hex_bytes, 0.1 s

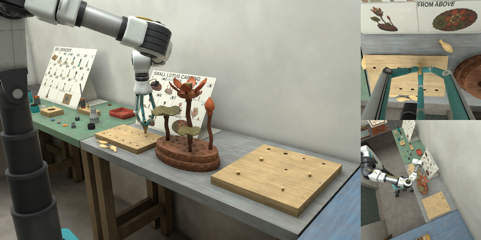R -176 463 1392, -2 100 5, 29 6 -95, 1, tips 0 -13 198, 4 1 200, -4 1 200. Base. Camera 543, -1 31 95, 100 4 0

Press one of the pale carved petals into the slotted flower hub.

7F68047BB800800800EE6800800800800800800800800800800800800
